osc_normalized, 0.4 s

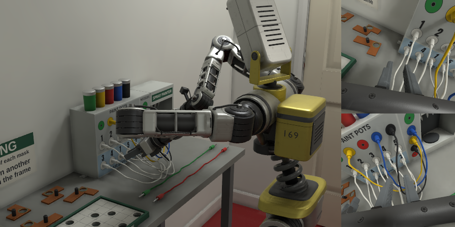R 439 -4 194, 81 -12 -57, -23 -97 -12, 24. L 479 169 127, 81 15 -57, 22 -97 6, 24. Base. Camera -440 1338 756, 51 -80 -31, -84 -54 0

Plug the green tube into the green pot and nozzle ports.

[-0.178, -0.543, -0.133, 0.002, 0.007, -0.429, 0.56, -0.211, 0.063, 0.084, -0.009, -0.012, 0.431, 0.56, 0.000, 0.000, 0.000]
